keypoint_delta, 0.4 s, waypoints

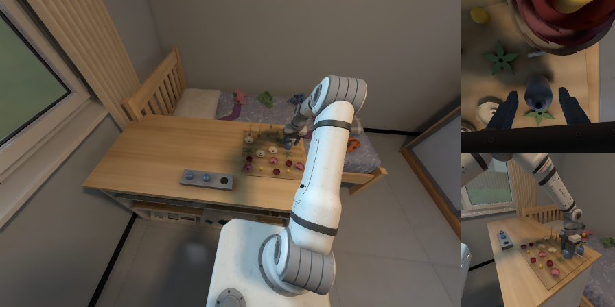R 349 700 622, 0 100 0, 98 0 -20, 57. Base. Camera 757, 0 79 61, 100 0 0

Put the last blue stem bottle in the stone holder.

R500508500556499489445500512 B500500500
